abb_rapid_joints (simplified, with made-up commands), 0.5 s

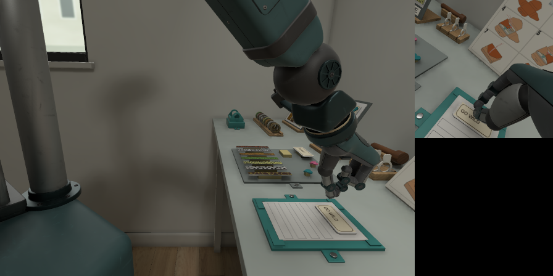R joints -59 16 116 9 22, 319 477 906, -16 17 -97, 75 66 -1, 0, tips 15 41 122, 20 52 125, 6 45 63. Torso joints 519. Base. Camera 361 48 1107, -58 77 -28, 80 61 2
MoveAbsJ [-58.7,16.2,116.3,8.9,21.6], v10, fine, tool0;
g_MoveTo 0.0;
Set_thumb [14.5,40.9,122.1];
Set_index [19.6,52.0,124.9];
Set_middle [6.3,44.6,63.2];
Set_torso [518.7];
Set_base [0.0,0.0,0.0];

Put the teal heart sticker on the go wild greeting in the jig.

MoveAbsJ [-68.2,26.1,99.1,15.8,0.4], v300, fine, tool0;
g_MoveTo 17.7;
Set_thumb [14.0,23.9,123.9];
Set_index [16.0,69.5,126.3];
Set_middle [6.3,43.6,74.2];
